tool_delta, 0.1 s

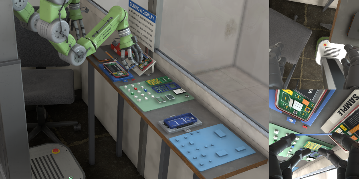R 46 883 1816, 37 90 -21, 50 0 87, 78, tips 18 -48 146, 18 47 146, -18 16 143, -18 -15 142. L -297 883 2175, 0 100 0, 57 0 -82, 126, tips 18 74 147, 18 -74 147, -18 -74 147, -18 74 147. Base. Camera 961, 2 49 87, 100 -5 0

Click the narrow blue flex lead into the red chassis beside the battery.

R513506494492500484485t500520498i500471496m500499500r500501500 L500500500 B500500500
